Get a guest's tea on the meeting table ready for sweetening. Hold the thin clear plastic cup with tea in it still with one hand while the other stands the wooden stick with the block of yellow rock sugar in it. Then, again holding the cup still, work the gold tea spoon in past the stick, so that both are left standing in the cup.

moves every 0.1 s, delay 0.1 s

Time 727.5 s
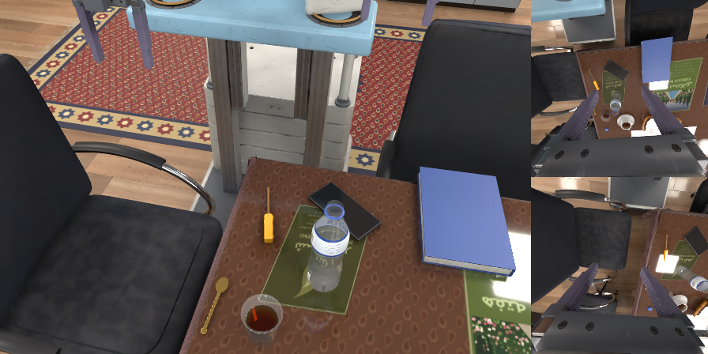C547 R441604415500600500597500477080e447508480 L551583410500600500597500477080e539506482

hold
R500502500 L500502500
R500508500e500508500 L500508500e500508500
R500516500e500516500 L500516500e500516500
R500525500e500524500 L500525500e500524500
R500532500e500528498 L500532500e500527499
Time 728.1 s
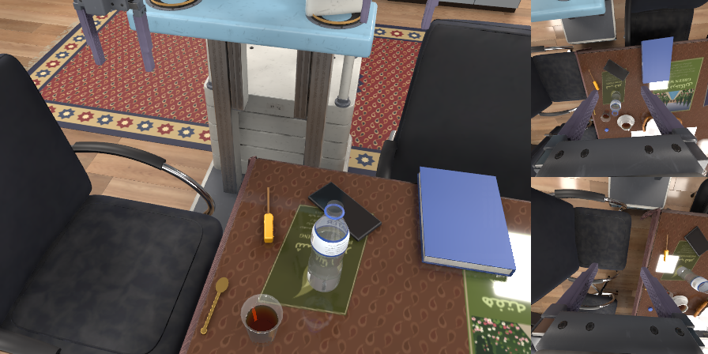C547 R441607415500600500597500477080e447512480 L551586410500600500597500477080e539509481

R500533500e500529498 L500533500e500528499
R500531500e500529499 L500531500e500528499
R500528500e500528500 L500529500e500528500
R500528500e500528500 L500528500e500528500
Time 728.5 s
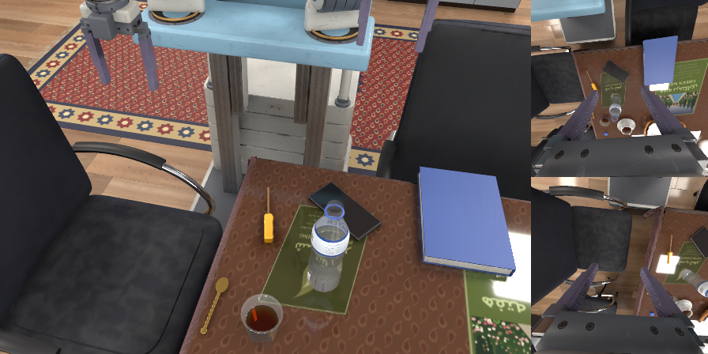C547 R441618415500600500597500477080e447521479 L551597410500600500597500477080e539518481

R500527500e500528500 L500527500e500528500
R500528500e500528500 L500528500e500528500
R500528500e500528500 L500528500e500528500
R500526500e500528501 L500526500e500528501
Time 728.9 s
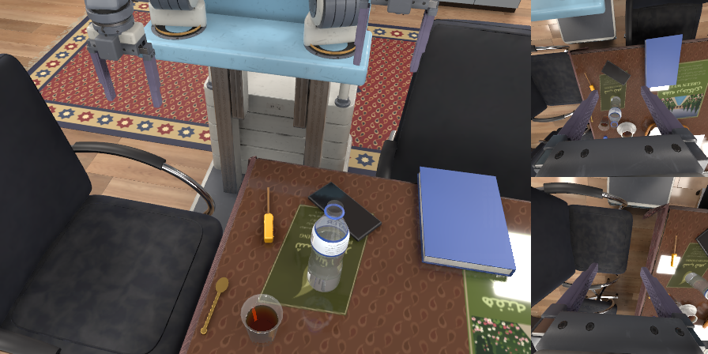C547 R441626415500600500597500477080e447530479 L551605410500600500597500477080e539527481

R500521500e500527503 L500521500e500528502
R500513500e500519503 Le500520502
L500506500
hold
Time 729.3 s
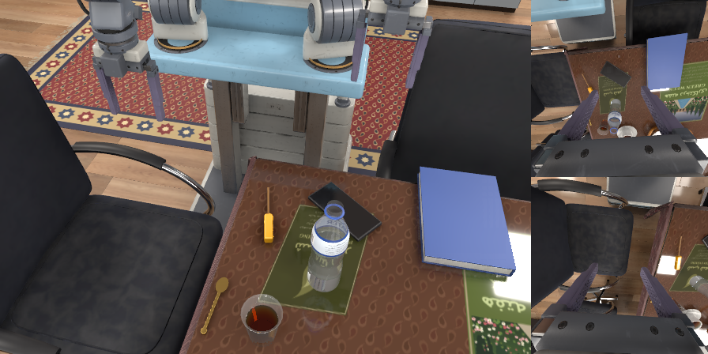C547 R441633415500600500597500477080e447536480 L551612410500600500597500477080e539534482

hold
hold
hold
R503502499500499502460 L500502492501494503500
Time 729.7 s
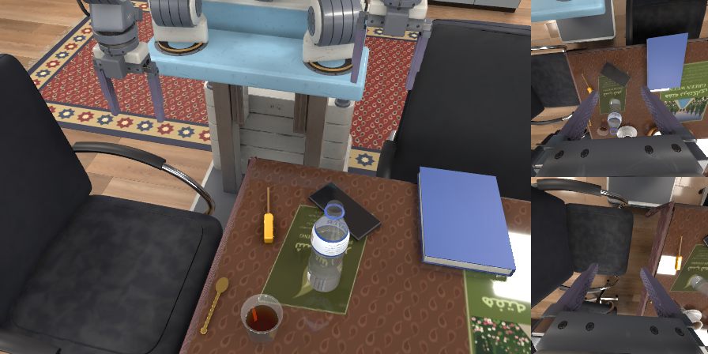C547 R441633415500600500597500477080e447537480 L551612410500600500597500477080e539534481

R506504498499498505460 L499504483503488506500
R509506497499498508469 L499506476504483509500
R510507497498498511500 L498507472504481511500
R510507497497498512500 L498509469504479511500
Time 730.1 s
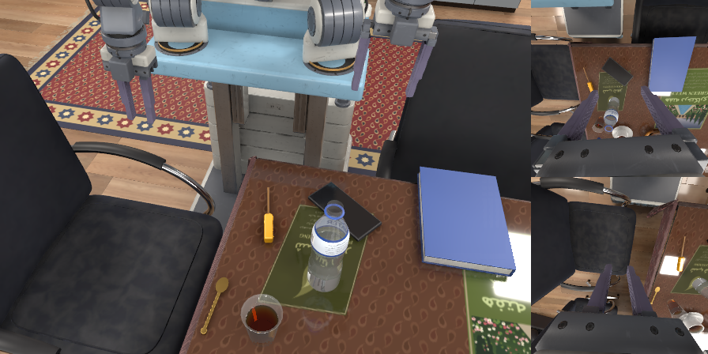C547 R443634414494600499598505479028e448537480 L550613405493600503599507490080e540534476

R511508497496498513500 L497510466505479512500
R512508496495498512500 L497512463505479512500
R514509496494497512500 L496513460506479513500
R516509496493496511500 L496515456506480513500
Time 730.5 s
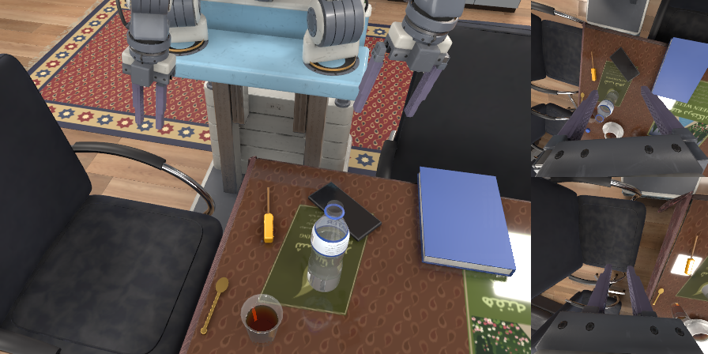C547 R447637413479598494596519481028e452537479 L549617393478597505596521516080e545537458

R518510496493495510500 L495516454506480513500
R520511495492495509500 L494519451506480513500
R521512495492494509500 L493521450506480513500
R523513495491493508500 L492523448507480514500
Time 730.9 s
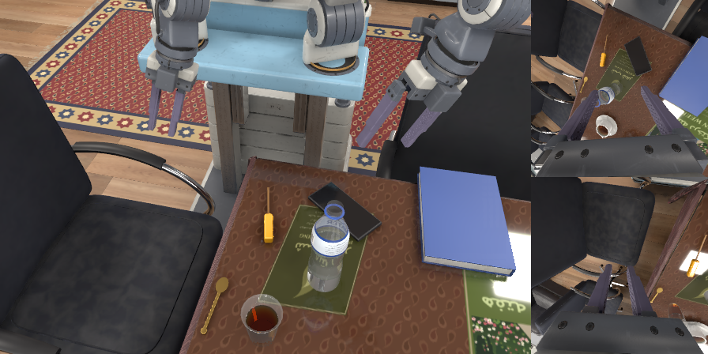C547 R453640411469594484595528484028e455537478 L548622378463593506587532538080e550544442

R525514496491493507500 L490525448507481514500
R528515496491492506500 L489527448507481515500
R529515496490492504500 L487530449508482515500
R531516496490491503500 L486531451508482515500
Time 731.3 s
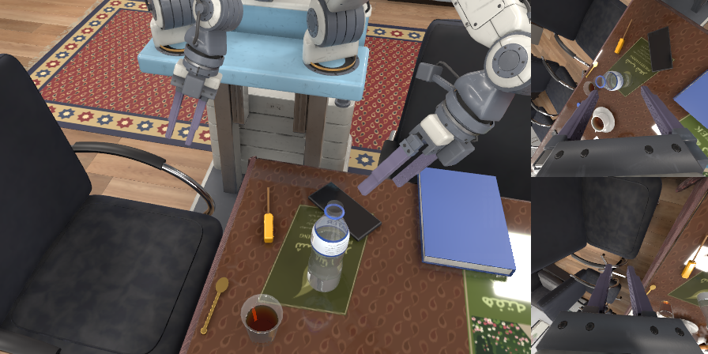C547 R461645410464589472593534488028e460538476 L544631361448585504571541558080e556555426

R533517496490491501500 L484533453509483515500
R534518497491491500500 L483534456509483515500
R535519498491491498500 L481535459510484516500
R535520499492492497500 L480535464511485516500
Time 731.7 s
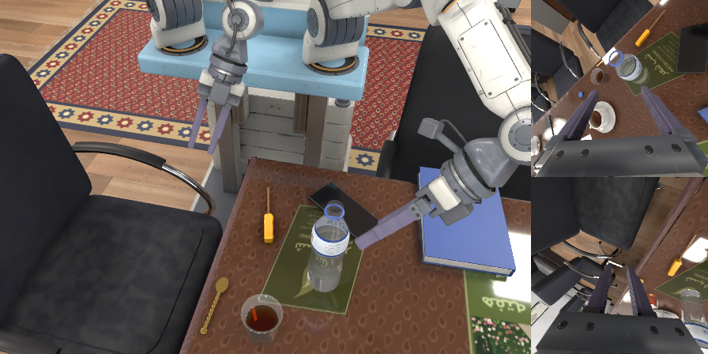C547 R470650409466586461594534493028e465540474 L540640349436577502554543572080e559567416

R536520500492492495500 L479535468512485516500
R536520500493493493500 L478535473512486516500
R536520501494493492500 L477535476513487517500
R535520502495494490500 L477534481513488517500
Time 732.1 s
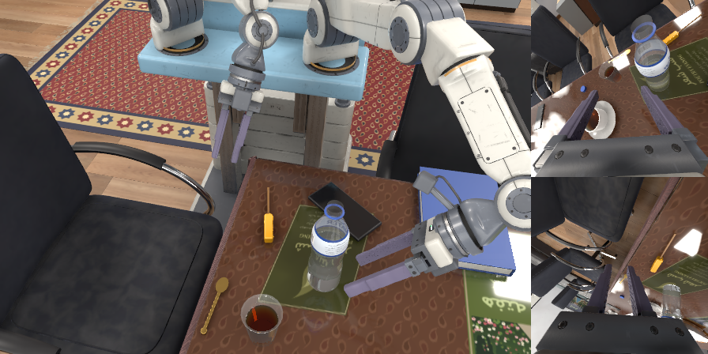C547 R482656409474583451596529498028e471542472 L533651339423564500534541585080e562585406

R534520502496495489500 L478533485514488517500
R531520503498497489500 L478530489515489516500
R529519503499498488500 L478529492516489516500
R526519503500499488500 L478527495516490516500
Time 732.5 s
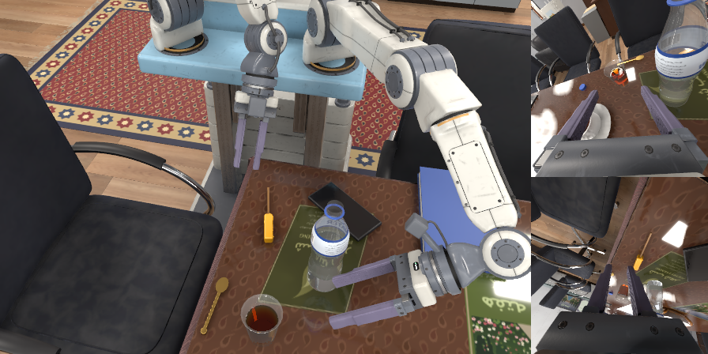C547 R493663409487584447599517502028e478546469 L525662333412547499514529595080e562606400

R523518503501500488500 L478524498516491516500
R520517502502501489500 L479521500517492516500
R516515501502502490500 L480519501517493516500
R512514500503502492500 L480518502516494515500
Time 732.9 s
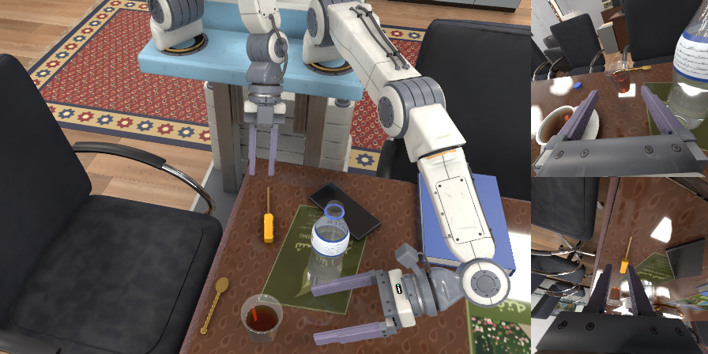C547 R500669410497585448600505502028e480548466 L519670333405532497501513599080e561619399

R508513500 L481515503513495512500
R505509500502501497500 L486510503509497508500
R502505500 L492505502
hold
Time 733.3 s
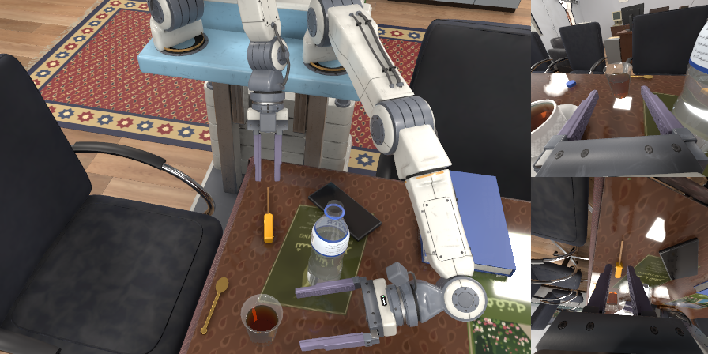C547 R502672410500586450600500500028e482550464 L514673334402522497497501600080e560626399

hold
hold
hold
L490502499
L480504499
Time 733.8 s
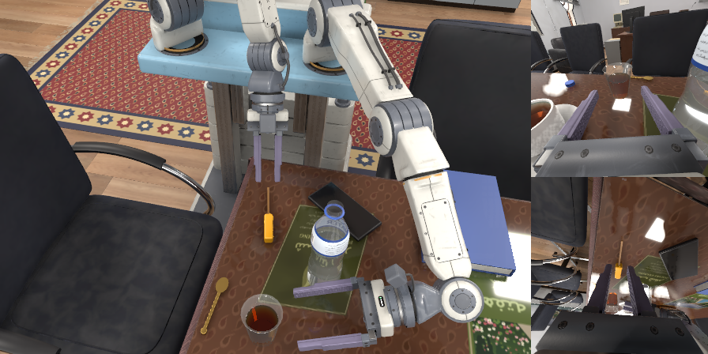C547 R502672410500587450600500500028e482550464 L513674334402521497497500600080e559627399

L471506499
L468507498
L467507498
L468507498
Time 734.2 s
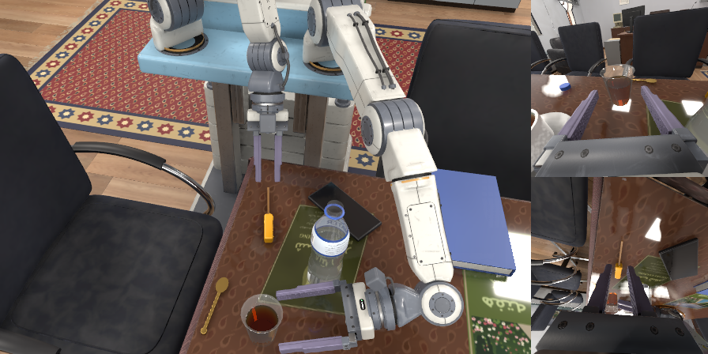C547 R502672410500587450600500500028e482550464 L504676333402521497497500600080e554626398

L472506500
L477505499
L485502500
hold
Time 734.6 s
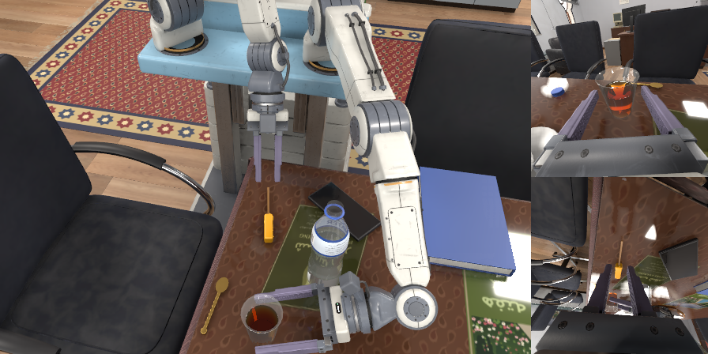C547 R502672410500587450600500500028e482550464 L496677333402521497497500600080e550626397

hold
L499500500
hold
hold
R501510498 L500500500500500500497
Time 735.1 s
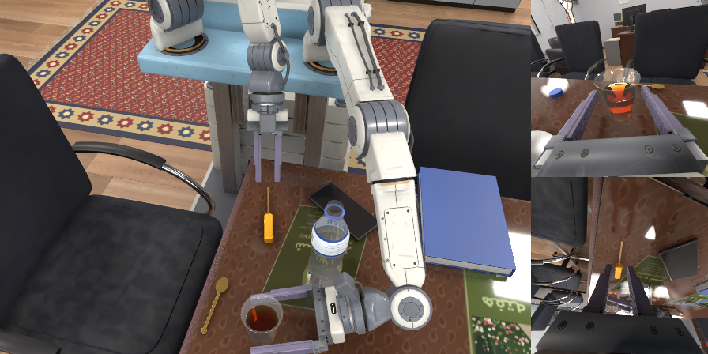C547 R502672410500587450600500500028e482550464 L495678333402521497497500600080e549626397

R501520495
R501528492
R500530491 L500500500500500500497
R500527492
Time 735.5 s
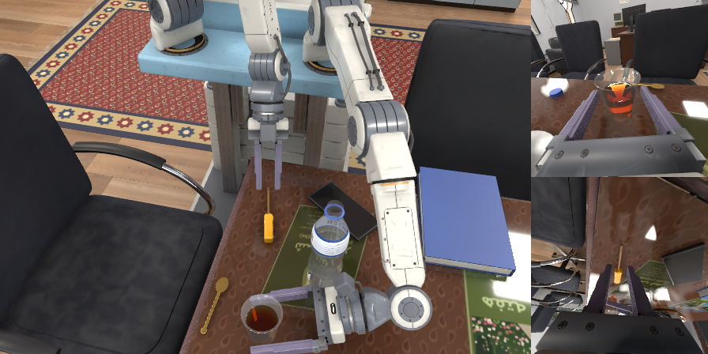C547 R502679408500587450600500500028e486555459 L495678333402521497497500600074e549626397

R500523494 L500500500500500500497
hold
R500507498 L500500500500500500497
hold
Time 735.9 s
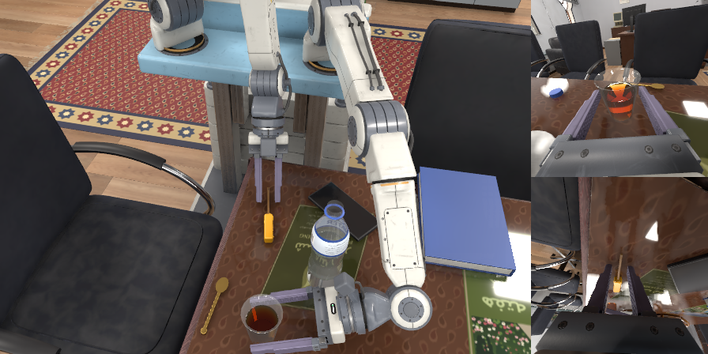C547 R502685407500587450600500500028e488559455 L495678333402521497497500600068e549626397

R500501500 L500499500500500500497
hold
L500499500500500500497
hold
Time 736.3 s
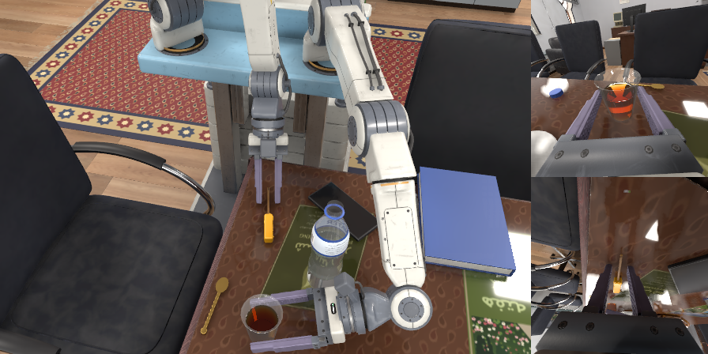C547 R502685407500587450600500500028e488560454 L495677333402521497497500600062e549626397

L500500501500500500497
hold
R500500500500500500472 L500500500500500500497
L500500500
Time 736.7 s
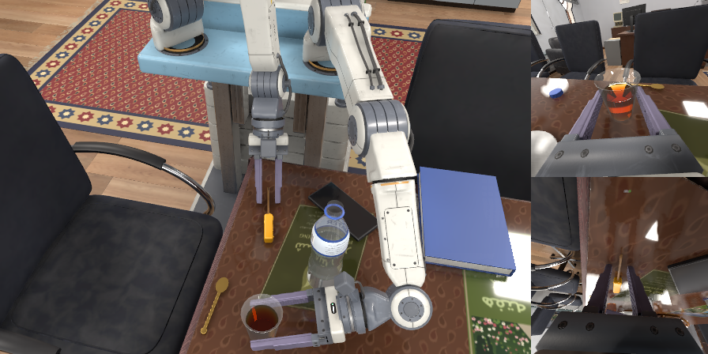C547 R502685407500587450600500500028e488560454 L495677333402521497496500600058e549625397

hold
hold
R500498500
R498489499500499501500
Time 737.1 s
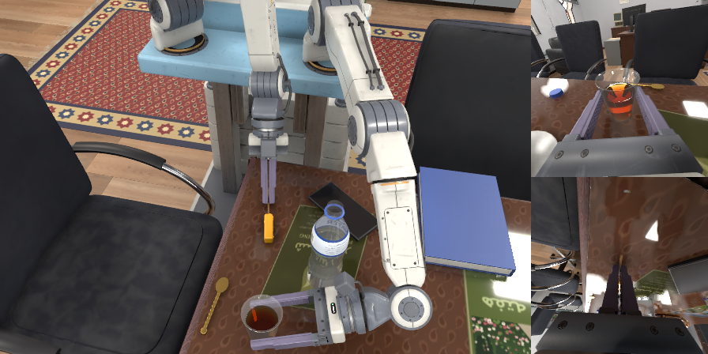C547 R502685407500587450600500500003e488560454 L495677333402521497497500600057e549625397

R497479496500497502500
R494471493500492506500
R491469490501486509500
R490471489501482512500
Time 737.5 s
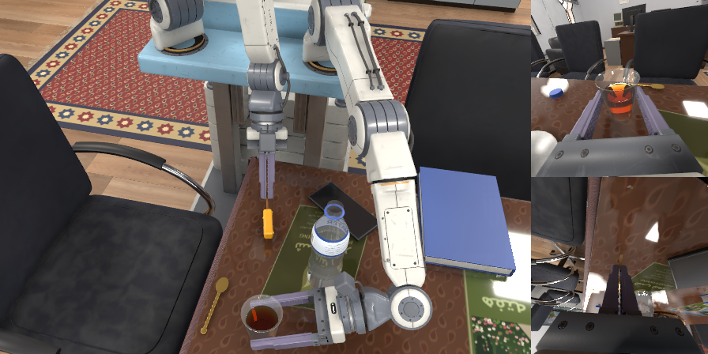C547 R501678405499587450600505507003e484555458 L495677333402521497497500600057e549626397

R490475488502480514500
R491478488501479514500
R491479487501478515500
R490479486501478515500
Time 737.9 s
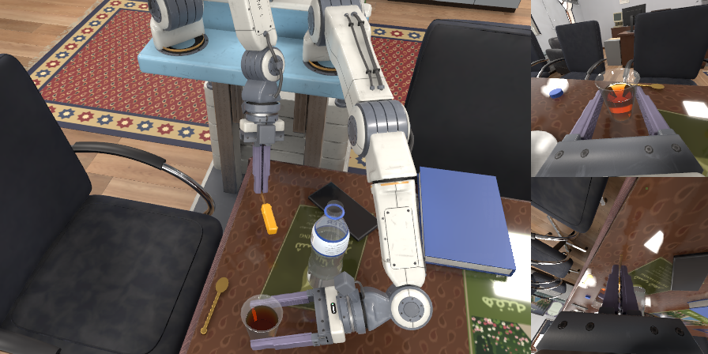C547 R498671401498587451594519529003e478550460 L495677333402521497497500600057e549626397

R490479485501478515500
R490480484501478515500
R490480482501478515500
R490480481500478515500
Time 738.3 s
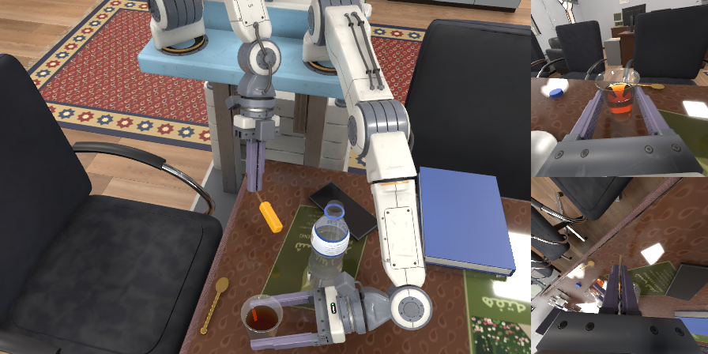C547 R495665397495587451582531548003e475548461 L495677333402521497496500600057e549626397

R491479480500478515500
R491479479500478515500
R491480478500479515500
R492481477500479515500
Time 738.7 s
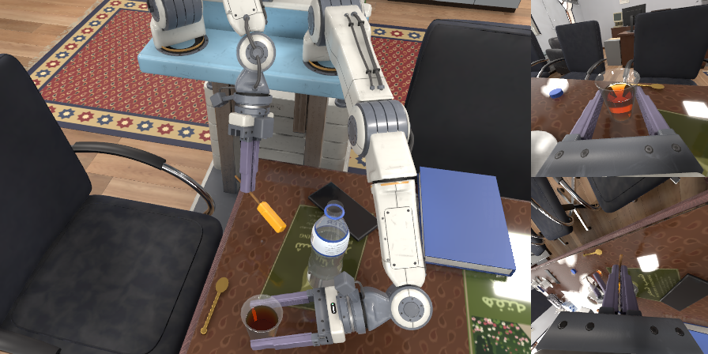C547 R492658390493586450563543565003e472547462 L495677333402521497496500600057e549625397

R493481476500479515500
R493481475500479515500
R494481474500478515500
R494482473500478516500
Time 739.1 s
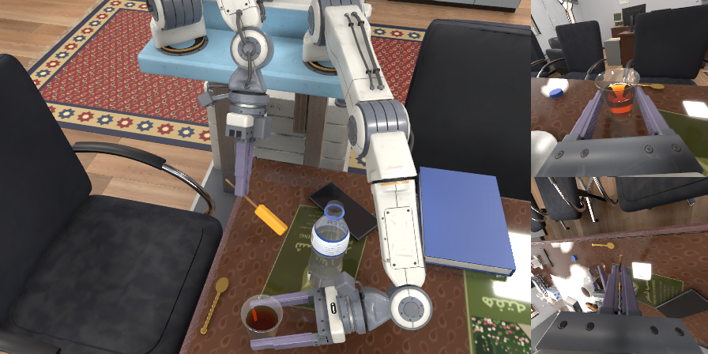C547 R490652382491585448535552578003e470547461 L495677333402521497496500600057e549625397

R495483472500479516500
R496484471500479516500
R497484471500480516500
R498484470500479516500
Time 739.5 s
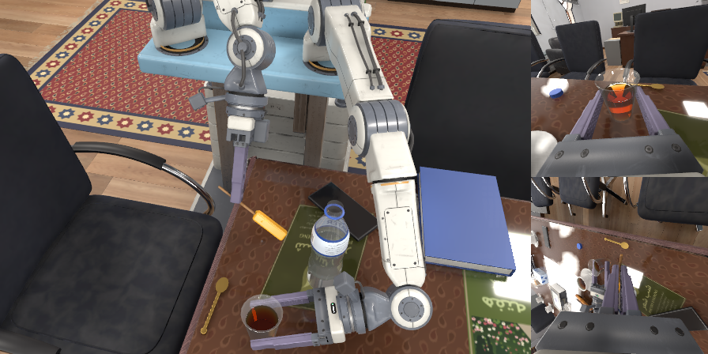C547 R488647374489584446511555583003e470548459 L495677333402521497496500600057e549625397

R499485470500479516500
R500486469500479516500
R501486469500480516500
R502488468500480516500
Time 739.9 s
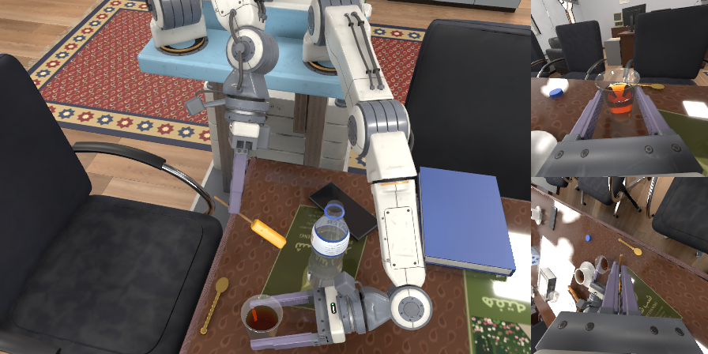C547 R488643364487581444482554582003e470550456 L495677333402521497496500600057e549625397

R503488468500480516500
R503490468500480516500
R504490469500480516500
R505491469500480517500
